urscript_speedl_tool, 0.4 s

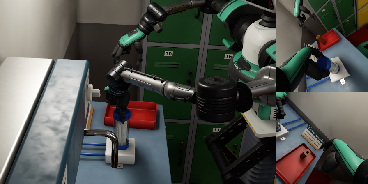R -1 666 1507, 1 100 0, -98 1 -21, 63, tips 15 8 125, 24 85 126, 6 85 125, -10 40 66, -22 40 59. L -16 720 1216, 0 100 -1, 6 -1 -100, 49, tips 20 -14 125, 23 -79 125, 5 -78 125, -10 -43 56, -22 -41 51. Base. Camera 885, 3 46 89, 100 -5 0

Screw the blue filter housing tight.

speedl(in_tool([0.000, 0.000, 0.000, 0.00, 0.00, 0.00]), a=5) # right
rq_move(88) # right
set_thumb([0.000, 0.000, 0.000]) # right
set_index([0.000, 0.000, 0.000]) # right
set_middle([0.000, 0.000, 0.000]) # right
set_ring([0.000, 0.000, 0.000]) # right
set_little([0.000, 0.000, 0.000]) # right
speedl(in_tool([-0.007, 0.001, 0.000, 0.00, -0.02, 0.19]), a=5) # left
rq_move(167) # left
set_thumb([-0.008, -0.001, -0.002]) # left
set_index([0.000, 0.000, 0.000]) # left
set_middle([-0.001, 0.000, 0.002]) # left
set_ring([0.000, 0.000, 0.000]) # left
set_little([-0.001, -0.002, 0.000]) # left
set_base([0.000, 0.000, 0.000])
